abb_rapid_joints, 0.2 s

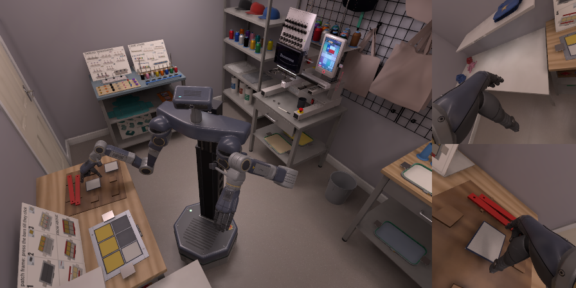R joints 71 31 -9 93 19 -87 -17, 349 -607 47, 2 -1 -100, 78 -62 2, 65, tips 15 -8 124, 15 100 125, 6 43 74, -10 40 66, -21 39 59. L joints 80 99 -45 106 94 -98 30, 409 323 343, 0 0 -100, -100 0 0, 96, tips 15 12 123, 21 -106 124, 4 -106 125, -12 -107 122, -28 -104 102. Torso joints 566. Base. Camera 922 538 1203, -68 -33 -65, -43 90 0
T_ROB_R: MoveAbsJ [70.7,30.9,-9.3,93.2,18.8,-87.3,-17.4], vmax, fine, tool0;
T_ROB_R: g_MoveTo 65.1;
T_ROB_R: Set_thumb [15.0,-8.2,124.2];
T_ROB_R: Set_index [14.8,100.2,125.4];
T_ROB_R: Set_middle [6.3,43.4,74.2];
T_ROB_R: Set_ring [-9.8,40.0,65.9];
T_ROB_R: Set_little [-21.1,39.4,59.3];
T_ROB_L: MoveAbsJ [79.7,99.5,-45.4,106.1,93.8,-97.5,30.4], vmax, fine, tool0;
T_ROB_L: g_MoveTo 96.0;
T_ROB_L: Set_thumb [15.1,12.1,123.1];
T_ROB_L: Set_index [21.1,-105.7,124.2];
T_ROB_L: Set_middle [4.0,-106.2,125.3];
T_ROB_L: Set_ring [-12.5,-106.9,121.5];
T_ROB_L: Set_little [-28.1,-104.4,102.2];
Set_torso [566.2];
Set_base [0.0,0.0,0.0];

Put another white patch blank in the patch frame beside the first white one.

T_ROB_R: MoveAbsJ [70.7,30.7,-9.4,93.1,18.7,-86.9,-17.5], vmax, fine, tool0;
T_ROB_R: g_MoveTo 64.8;
T_ROB_R: Set_thumb [15.1,-8.3,124.3];
T_ROB_R: Set_index [14.7,102.2,125.4];
T_ROB_R: Set_middle [6.3,43.5,73.9];
T_ROB_R: Set_ring [-9.8,39.9,65.8];
T_ROB_R: Set_little [-20.8,39.5,59.4];
